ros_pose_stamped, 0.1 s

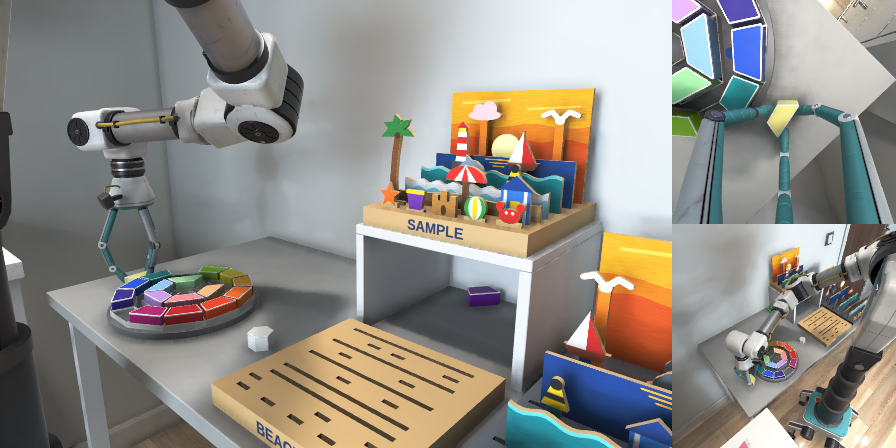R 441 180 18, 0 0 -100, 30 95 0, 36, tips 0 -25 200, 20 13 200, -20 13 200. Base. Camera -278 -513 346, 91 35 -24, 35 -94 -2
pose: {position: {x: 0.4413, y: 0.1797, z: 0.0185}, orientation: {x: 0.154, y: 0.988, z: -0.002, w: 0.000}}
gripper: {position: 0.0358}
thumb: {thumb_x: 0.0000, thumb_y: -0.0252, thumb_z: 0.1999}
index: {index_x: 0.0202, index_y: 0.0127, index_z: 0.1996}
middle: {middle_x: -0.0202, middle_y: 0.0127, middle_z: 0.1996}
base: {forward: 0.0000, left: 0.0000, turn_left: 0.000}

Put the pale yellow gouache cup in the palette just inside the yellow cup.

pose: {position: {x: 0.4410, y: 0.1794, z: 0.0246}, orientation: {x: 0.154, y: 0.988, z: -0.002, w: 0.000}}
gripper: {position: 0.0200}
thumb: {thumb_x: 0.0000, thumb_y: -0.0180, thumb_z: 0.1978}
index: {index_x: 0.0160, index_y: 0.0083, index_z: 0.1975}
middle: {middle_x: -0.0154, middle_y: 0.0083, middle_z: 0.1975}
base: {forward: -0.0001, left: 0.0000, turn_left: 0.000}
